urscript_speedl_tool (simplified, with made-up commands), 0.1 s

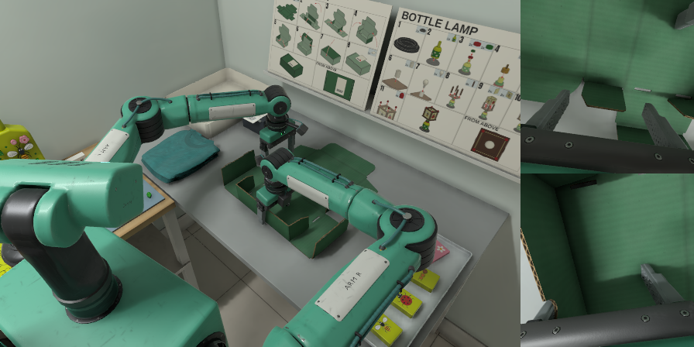R -2 823 732, -8 99 13, 76 -3 65, 90. L 20 763 913, 2 100 0, -75 1 -66, 100. Base. Camera 837, -4 67 74, 100 5 0

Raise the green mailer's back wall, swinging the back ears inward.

right: speedl(in_tool([0.000, 0.000, 0.000, 0.00, 0.00, 0.00]), a=5)
right: rq_move(46)
left: speedl(in_tool([-0.008, 0.004, 0.004, 0.00, 0.00, 0.00]), a=5)
left: rq_move(24)
set_base([0.000, 0.000, 0.00])
